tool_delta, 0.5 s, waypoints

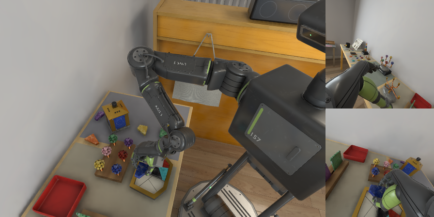R -57 661 334, -16 96 -25, -86 -1 51, 20, tips 16 23 124, 15 70 125, 7 45 63, -10 43 56, -22 42 51. L 79 410 -1, -77 55 32, 51 24 83, 96, tips 15 12 123, 21 -106 124, 4 -106 125, -13 -107 122, -28 -104 102. Base. Camera 755, 2 72 70, 100 -3 0

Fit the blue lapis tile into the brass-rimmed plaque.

R492500536499500502485t501514497i501486497m500500500r499500500l500500500 L500500500500500500500 B500500500
